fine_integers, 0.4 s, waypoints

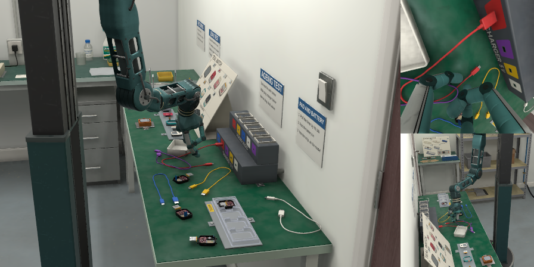R 309 281 48, 33 -9 -94, 57 -77 28, 22, tips 0 -19 146, -18 -11 99, -15 9 152. Base. Camera 294 -1477 775, 1 94 -35, 100 -1 1
30928,28074,4816,27525,9584,4230,2203,0,-1874,14648,-1846,-1066,9859,-1549,895,15248,0,0,0

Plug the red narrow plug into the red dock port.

33010,26263,2175,27075,11329,4268,2180,0,-1862,14647,-1860,-1081,9924,-1580,897,15205,6,0,-2
